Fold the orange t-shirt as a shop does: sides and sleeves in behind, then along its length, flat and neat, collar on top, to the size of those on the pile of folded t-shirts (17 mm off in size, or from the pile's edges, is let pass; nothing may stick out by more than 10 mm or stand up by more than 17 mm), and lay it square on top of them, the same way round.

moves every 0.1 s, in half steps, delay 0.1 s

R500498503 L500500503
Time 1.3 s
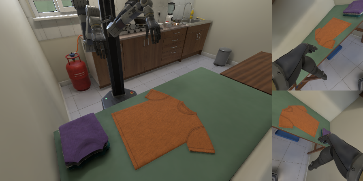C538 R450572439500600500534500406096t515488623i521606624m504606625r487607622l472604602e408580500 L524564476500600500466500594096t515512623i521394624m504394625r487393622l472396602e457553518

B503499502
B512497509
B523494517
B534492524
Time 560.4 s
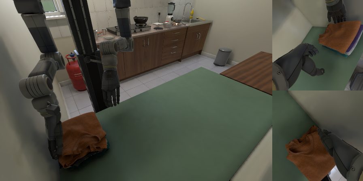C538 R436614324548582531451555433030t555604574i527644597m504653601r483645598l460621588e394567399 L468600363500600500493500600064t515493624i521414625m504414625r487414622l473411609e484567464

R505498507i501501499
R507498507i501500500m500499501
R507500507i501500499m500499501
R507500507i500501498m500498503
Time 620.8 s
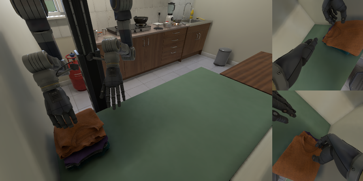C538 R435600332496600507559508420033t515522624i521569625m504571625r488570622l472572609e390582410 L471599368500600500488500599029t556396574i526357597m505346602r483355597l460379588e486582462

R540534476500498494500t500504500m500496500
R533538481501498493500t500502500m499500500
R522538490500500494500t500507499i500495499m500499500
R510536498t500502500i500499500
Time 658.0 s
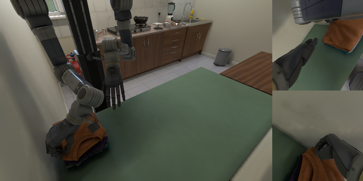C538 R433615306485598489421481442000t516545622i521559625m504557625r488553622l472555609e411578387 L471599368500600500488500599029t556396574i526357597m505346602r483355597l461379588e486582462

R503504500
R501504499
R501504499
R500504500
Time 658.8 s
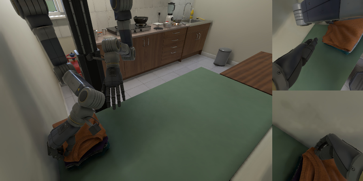C538 R434617305485598488421481442000t516544622i521558625m504557625r488554622l472556609e412578387 L471599368500600500488500599029t556396574i526357597m505346602r483355597l461379588e486582462

Rt499489502i500502500l500506500
Rt499491501
Rt500494501i500504500m500503500r500504500l500504500
R497498500t500497500
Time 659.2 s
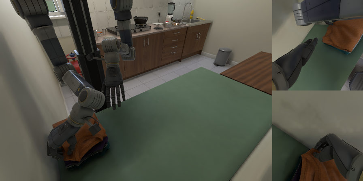C538 R434617305485598488421481442012t515533624i521560625m504560625r488561622l472563609e412578387 L471599368500600500488500599029t556396574i526357597m505346602r483355597l461379588e486582462

R496498499t500497500i500504500m500504500r500504500l500504500 Ll500501500
R494498498t500497500i500503500m500503500r500503500l500503500
R494498498t500496500i500504500m500504500r500504500l500504500 Ll499498497
R496498499t500496500i500504500m500504500l500503500 Ll499496495
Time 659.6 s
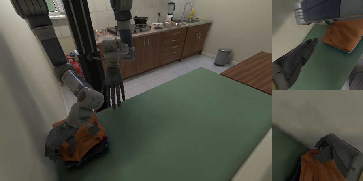C538 R433616305485598488421481442020t515529624i521565625m504565625r488565622l472567609e412578387 L471599368500600500488500599029t556396574i526357597m505346602r483355597l461382591e486582462

R496498499t500496500i500504500m500504500r500504500l500504500
R496496499m500505500
R494496498m500506501
R491496495
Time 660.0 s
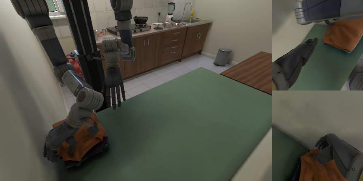C538 R433616304485598488421481442027t515525624i521569625m504565624r488570622l472572609e411578387 L471599368500600500488500599029t556396574i526357597m505346602r483355597l461380589e486582462

R488494495m500507501
R488488495m500508501
R491480495m500510501
R493472496m500511501
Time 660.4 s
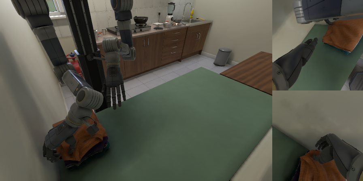C538 R433615304484598488421480442027t515525624i521569625m504564624r488570622l472572609e411578387 L471599368500600500488500599029t556396574i526357597m505346602r483355597l461380588e486582462

R491466498m500512502
R492460501m500512502
R490460502m500512501
R492472501m500511501
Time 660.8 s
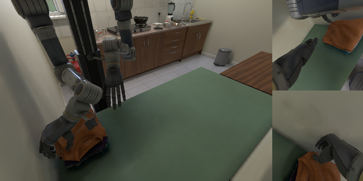C538 R433608305484598488421480442029t515525624i521569625m504568626r488570622l472572609e412578386 L471599368500600500488500599029t556396574i526357597m505346602r483355597l461380588e486582462

R491488498501502499500
Rm499510501
hold
R491496498m499509500
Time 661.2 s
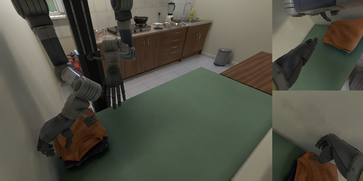C538 R433606305484598489421481442030t515525624i521569625m504570626r488570622l472572609e412577386 L471599368500600500488500599029t556396574i526357597m505346602r483355597l461379588e486582462

R493492502503496500500
R495488506503492500500
R501484511503486500500m500507500
R504482517506482500500m500505500
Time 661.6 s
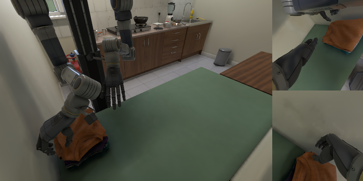C538 R433605306484598489423481439032t515525624i521569625m504574626r488570622l472572609e412578386 L471599368500600500488500599029t556396574i526357597m505346602r483355597l461379588e486582462

R504482522507476501500m500501500
R503482527507472501500m500494500
R500484530507470501500m500493500
R495486530509470502500t501501500m500500499
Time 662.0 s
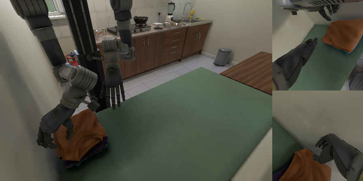C538 R434601311486599491436484424032t515525624i521569625m504574626r488570622l472572609e408579390 L471599368500600500488500599029t556396574i526357597m505346602r483355597l461379588e486582462

R489488530509470502500t500499500m500497499
R488490529507472501500t500499500i500501500m500498500r500501500l500501500
R485490529507472501500
R483488531507472501500t500499500i500501500m500500501r500501500l500501500
